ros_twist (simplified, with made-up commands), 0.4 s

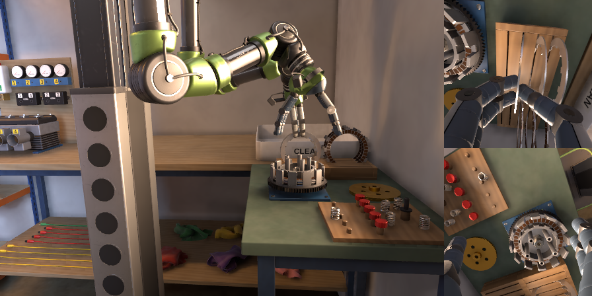R 403 -52 1043, 0 -11 -99, -94 34 -4, 126, tips 0 -75 146, 12 74 147, -12 74 147. L 408 192 997, 14 -4 -99, 0 100 -4, 0, tips 0 6 144, 12 -6 146, -12 -7 146. Base. Camera 296 -873 1167, -13 97 -20, 99 12 -3

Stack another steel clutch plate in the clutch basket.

right_twist: {linear: {x: 0.000, y: 0.000, z: 0.000}, angular: {x: 0.00, y: 0.00, z: 0.00}}
right_gripper: {position: 0.126}
right_thumb: {thumb_x: 0.000, thumb_y: 0.000, thumb_z: 0.000}
right_index: {index_x: 0.000, index_y: 0.000, index_z: 0.000}
right_middle: {middle_x: 0.000, middle_y: 0.000, middle_z: 0.000}
left_twist: {linear: {x: -0.004, y: -0.004, z: 0.111}, angular: {x: -0.26, y: -0.14, z: 0.19}}
left_gripper: {position: 0.000}
left_thumb: {thumb_x: 0.000, thumb_y: 0.000, thumb_z: 0.000}
left_index: {index_x: 0.000, index_y: 0.000, index_z: 0.000}
left_middle: {middle_x: 0.000, middle_y: 0.000, middle_z: 0.000}
cmd_vel: {linear: {x: 0.000, y: 0.000}, angular: {z: 0.000}}
